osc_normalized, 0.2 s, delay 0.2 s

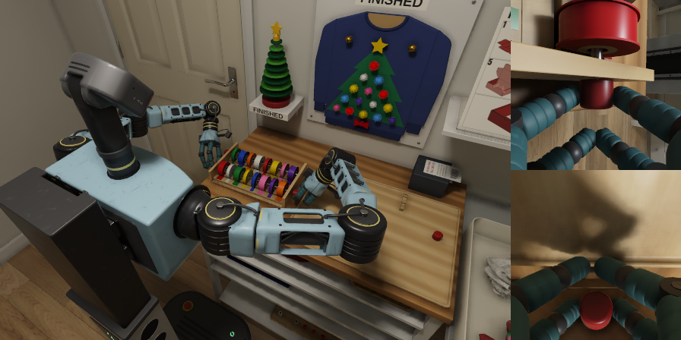R 465 -256 37, -2 47 -88, -100 -4 0, 2, tips 19 -11 129, 19 7 128, -19 18 131, -19 -19 131. L 452 123 39, -68 -40 -62, -67 -2 75, 19, tips 18 18 131, 19 -17 131, -19 -6 130, -19 6 130. Base. Camera -219 -510 802, 63 40 -66, 51 -86 -4

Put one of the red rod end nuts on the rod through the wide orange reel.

[-0.003, 0.016, 0.000, 0.000, 0.000, 0.000, 0.97, 0.000, 0.000, 0.000, 0.000, 0.000, 0.000, 0.000, 0.000, 0.000, 0.000, 0.000, 0.000, 0.000, 0.000, 0.000, 0.000, 0.000, 0.000, 0.92, 0.000, 0.000, 0.000, 0.000, 0.000, 0.000, 0.000, 0.000, 0.000, 0.000, 0.000, 0.000, 0.000, 0.000, 0.000]
